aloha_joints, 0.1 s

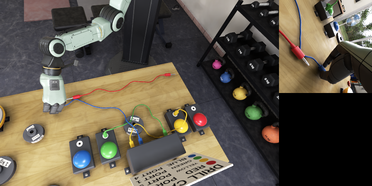R joints 28 37 68 22 -65 -71, 774 -299 20, 24 -39 -89, 85 52 0, 4, tips 20 39 148, 21 72 150, 8 52 89, -13 49 79. Torso joints 568. Base. Camera 1031 34 679, -52 4 -85, -12 99 12
[0.490, 0.650, 1.178, 0.379, -1.140, -1.235, 0.04, 0.020, 0.039, 0.148, 0.021, 0.072, 0.150, 0.008, 0.052, 0.089, -0.013, 0.049, 0.079, 0.568, 0.000, 0.000, 0.000]

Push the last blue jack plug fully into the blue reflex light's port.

[0.491, 0.652, 1.172, 0.379, -1.138, -1.236, 0.00, 0.020, 0.042, 0.149, 0.022, 0.067, 0.150, 0.008, 0.052, 0.089, -0.013, 0.049, 0.079, 0.567, 0.000, 0.000, 0.000]
